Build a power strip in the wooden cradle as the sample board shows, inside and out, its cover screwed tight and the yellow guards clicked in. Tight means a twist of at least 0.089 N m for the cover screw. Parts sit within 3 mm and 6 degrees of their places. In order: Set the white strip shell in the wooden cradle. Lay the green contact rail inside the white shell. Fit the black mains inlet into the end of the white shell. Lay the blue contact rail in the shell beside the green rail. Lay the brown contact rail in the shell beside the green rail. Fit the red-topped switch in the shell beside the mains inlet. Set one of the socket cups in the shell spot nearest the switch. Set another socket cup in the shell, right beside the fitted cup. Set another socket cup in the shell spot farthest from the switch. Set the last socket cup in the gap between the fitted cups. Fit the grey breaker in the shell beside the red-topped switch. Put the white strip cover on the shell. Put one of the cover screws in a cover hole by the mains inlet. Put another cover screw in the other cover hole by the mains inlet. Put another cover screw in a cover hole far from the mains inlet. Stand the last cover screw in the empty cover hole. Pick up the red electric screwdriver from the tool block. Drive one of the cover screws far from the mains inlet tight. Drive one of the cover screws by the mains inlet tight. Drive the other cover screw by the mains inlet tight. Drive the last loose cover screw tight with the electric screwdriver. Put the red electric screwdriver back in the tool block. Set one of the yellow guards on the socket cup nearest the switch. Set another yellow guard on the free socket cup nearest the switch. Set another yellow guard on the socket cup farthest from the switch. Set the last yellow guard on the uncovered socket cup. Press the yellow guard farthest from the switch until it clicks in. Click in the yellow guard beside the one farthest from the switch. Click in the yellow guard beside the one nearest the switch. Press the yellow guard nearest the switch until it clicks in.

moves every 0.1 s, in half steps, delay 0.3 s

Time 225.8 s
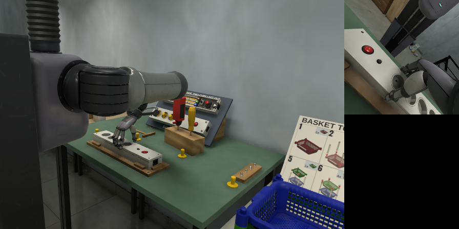C515 R460594483504600493437497423063t512498605i517575608m503573606r489573603e502528444

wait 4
R498500499
R498502499
hold
R498500499498500499500
hold
hold
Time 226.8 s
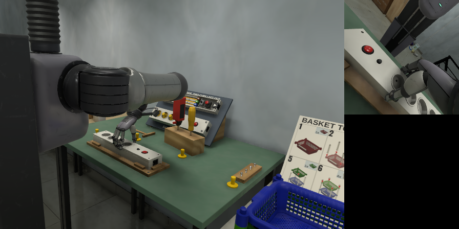C515 R460594483504600493437497423063t512498605i517575608m503573606r489573603e502528444

R499498497500500500500
hold
hold
R498498499
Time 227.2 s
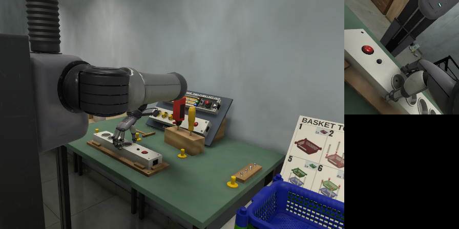C515 R460595483504600492437497423063t512498605i517575608m503573606r489573603e502529444

Rt500513501i500497500m501493499r499498500
R499500502t500499500i500501500m500499500r500499500
R501500503t500499500i500502500m500502500r500502500
hold
R501490503i500501500
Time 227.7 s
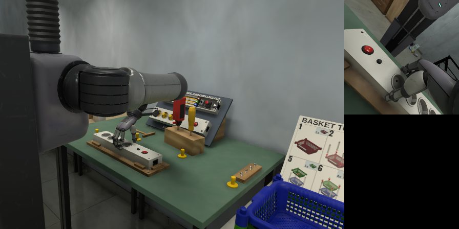C515 R460595482504600492437497423064t512497605i517575608m503573606r489573603e502528444

R500472500
R500456500m500499500
R498450499
R498458499t500501500i500503500m500507500r500508500
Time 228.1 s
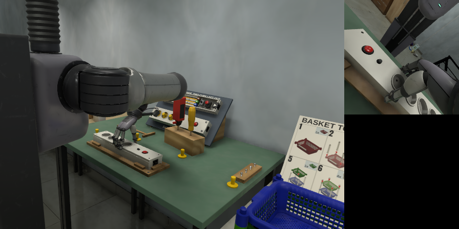C515 R460594483504600492437497423068t512495605i517576608m503575606r489575603e502529444

R498474499t500500499i500505499m500509500r500509500
Ri500505498
Rt500498499i501505498m500504499
hold
